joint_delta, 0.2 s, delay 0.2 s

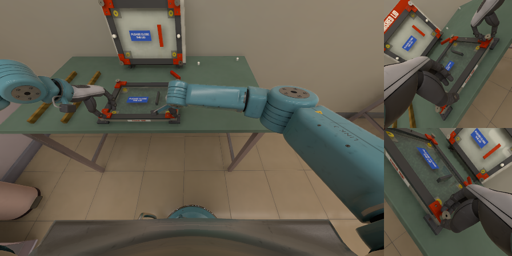R joints 84 2 -92 78 41 -68 68, 559 85 49, 1 0 -100, 96 29 1, 15, tips 10 31 124, 25 60 125, 7 64 125. L joints 99 79 -93 120 70 -53 30, 492 320 139, 1 0 -100, -95 31 -1, 30, tips 16 -24 124, 24 -70 125, 6 -69 126. Torso joints 257. Base. Head 0 55. Camera 161 -1 500, 57 0 -82, 0 -100 0

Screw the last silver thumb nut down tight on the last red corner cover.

R500499500499500497503499t500500500i500501500m500501500 L500500500500500500500501t500500500i500500500m500500500 B500500500 E501500
